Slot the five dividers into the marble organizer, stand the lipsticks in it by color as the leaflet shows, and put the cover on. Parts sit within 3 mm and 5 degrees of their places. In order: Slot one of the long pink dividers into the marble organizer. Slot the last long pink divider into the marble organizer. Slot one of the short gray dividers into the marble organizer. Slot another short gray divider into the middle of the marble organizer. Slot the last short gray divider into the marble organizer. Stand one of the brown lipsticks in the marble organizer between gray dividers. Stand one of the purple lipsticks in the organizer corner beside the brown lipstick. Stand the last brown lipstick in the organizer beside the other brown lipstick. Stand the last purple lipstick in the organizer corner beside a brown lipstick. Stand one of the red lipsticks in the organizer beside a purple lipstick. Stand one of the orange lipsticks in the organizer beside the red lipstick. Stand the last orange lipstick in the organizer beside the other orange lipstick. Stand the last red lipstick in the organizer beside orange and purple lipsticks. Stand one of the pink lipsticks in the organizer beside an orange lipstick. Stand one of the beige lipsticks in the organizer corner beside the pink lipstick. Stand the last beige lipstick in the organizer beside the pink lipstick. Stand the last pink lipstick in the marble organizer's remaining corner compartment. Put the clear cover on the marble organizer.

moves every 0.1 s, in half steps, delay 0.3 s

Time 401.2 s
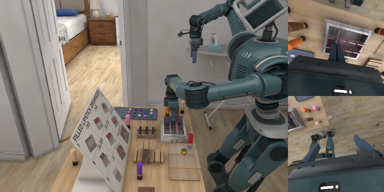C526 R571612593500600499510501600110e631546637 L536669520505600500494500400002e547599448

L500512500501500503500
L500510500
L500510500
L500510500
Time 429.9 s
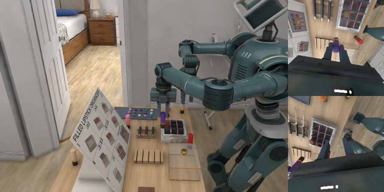C526 R554648525499600500583501556042e562597601 L521642488499600500599501489022e556585421

R530508521502426501500 L504506506
R528514520502446501500
R522520515501468498500
R512514507501484498500
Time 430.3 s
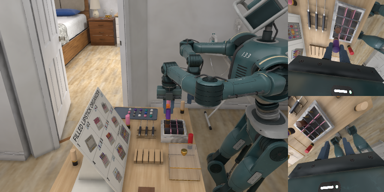C526 R560648529500600499538501593042e564597605 L527646500499600500600501494022e552586429

hold
R502500501
hold
R500500500
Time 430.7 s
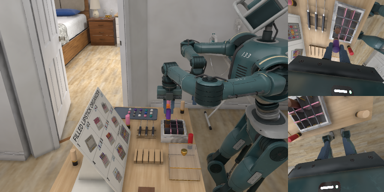C526 R565651532500600500510500600042e565598608 L527646500499600500600501493022e552586429

hold
L500504500
L499522502500498500500
L499544502
L498570499
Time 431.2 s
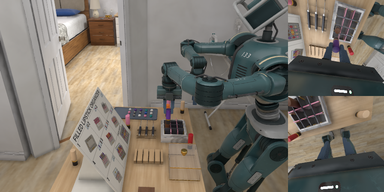C526 R565651532500600500509500600042e565598608 L527646500499600500600501493022e552586429

L500584500
L500572500
L500550500502500501500
L500528500
